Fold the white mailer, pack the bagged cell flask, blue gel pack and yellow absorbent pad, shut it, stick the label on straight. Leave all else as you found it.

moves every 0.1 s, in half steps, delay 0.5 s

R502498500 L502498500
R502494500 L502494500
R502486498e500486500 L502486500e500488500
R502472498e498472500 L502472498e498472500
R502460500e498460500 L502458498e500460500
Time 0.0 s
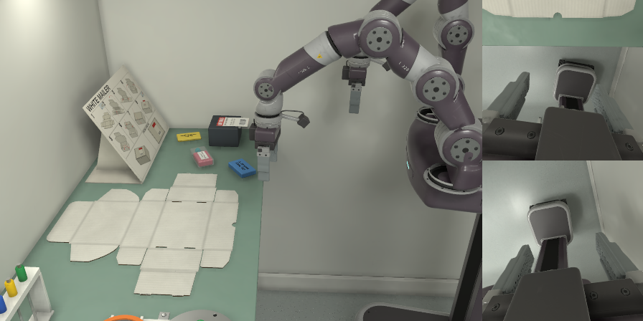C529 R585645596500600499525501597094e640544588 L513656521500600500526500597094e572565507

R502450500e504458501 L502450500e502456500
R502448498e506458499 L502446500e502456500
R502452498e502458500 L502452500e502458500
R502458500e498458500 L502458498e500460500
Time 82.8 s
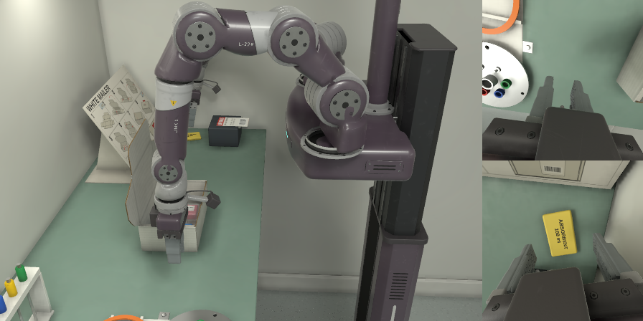C529 R446684660480598496480500598086e497586622 L458674458498600499508501600028e479550460

R497558493
R501540496502500502497
R502526498e501534494
R502514498500500500497e501522496
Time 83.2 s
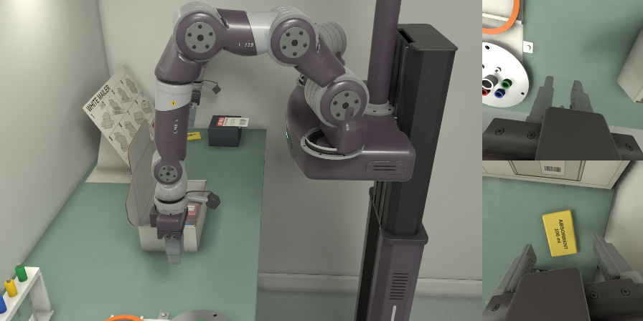C529 R446685660480598496480500598083e497588622 L458674457498600499508501600028e479550460

Le496500499
hold
hold
R502500498502500500497
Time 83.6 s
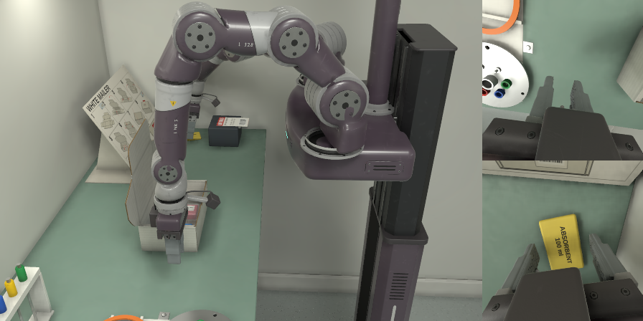C529 R445698659480598496481500598077e497602620 L458674457498600499508501600028e479550460

R502498498
R502496498500500500497
hold
R502498498500500500497
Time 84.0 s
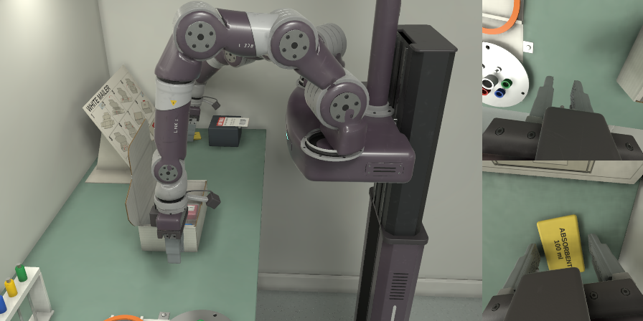C529 R445700659480598496481501598074e498605620 L458674457498600499508501600028e479550460

hold
R503498496500500500497
hold
R503496496500500500497
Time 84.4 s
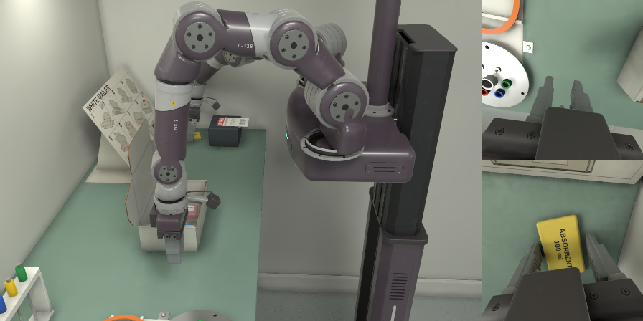C529 R445700659480598496481500598068e498605620 L458674457498600499508501600028e479550460

R502496498
R502496498500500502497
hold
R502498498502500500497
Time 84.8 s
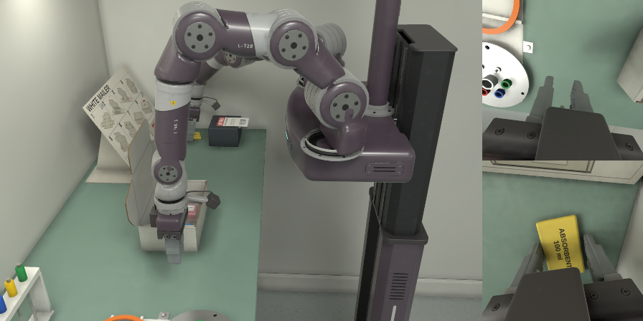C529 R445700659480598496481500598062e498605620 L458674457498600499508501600028e479550460

hold
R501498496500500500497
hold
R502498498500500500497
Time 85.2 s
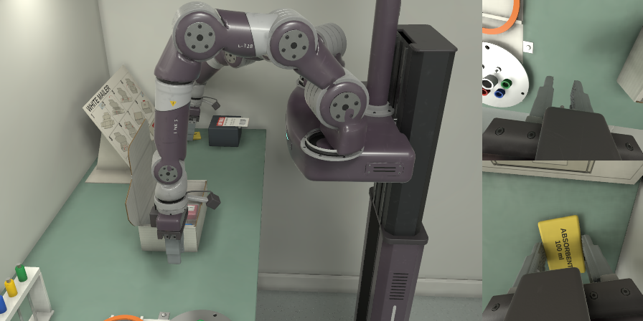C529 R445700659480598496481500598056e498605620 L458674457498600499508501600028e479550460

hold
hold
R502498498500500500497
hold
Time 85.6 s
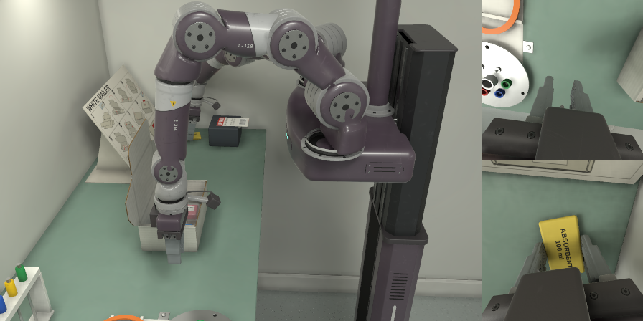C529 R445700659479598496481500598053e498605620 L458674457498600499508501600028e479550460

hold
hold
R503498496500500500497
R503498494
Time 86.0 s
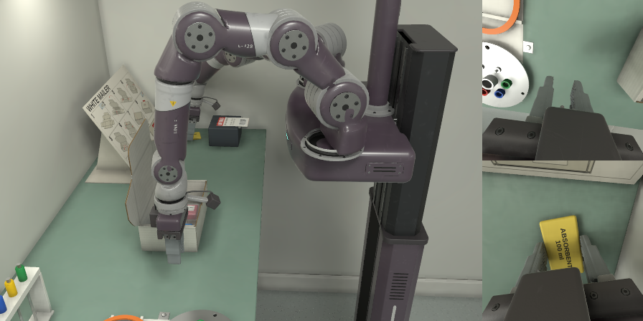C529 R445700659479598496481500598051e498605620 L458674457498600499508501600028e479550460

hold
R501498494
hold
R503498496
R503494496
